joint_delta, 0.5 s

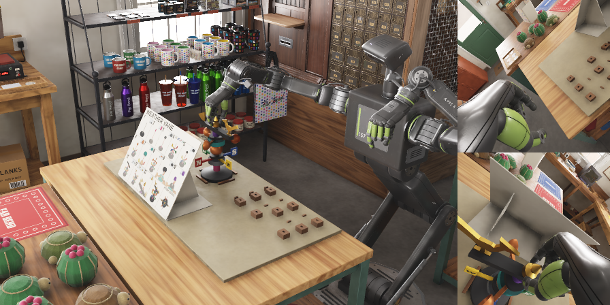R joints 105 68 -83 93 77 -78 31, 537 -399 245, 3 -1 -100, 99 -10 3, 11, tips 15 30 124, 15 67 125, 7 44 70, -10 41 62, -21 40 56. L joints 122 66 -70 119 100 -100 47, 364 250 355, 0 -1 -100, -99 17 0, 21, tips 15 -22 124, 15 -72 126, 6 -43 74, -10 -40 66, -21 -39 59. Torso joints 354. Base. Camera 1553 1208 1008, -50 -75 -42, -83 56 0

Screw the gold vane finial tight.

R500499500499500500500501t486500500i513499500m500500499r500500500l500500500 L499500500499499500500501t500500500i500500500m500500500r500500500l500500500 B500500500
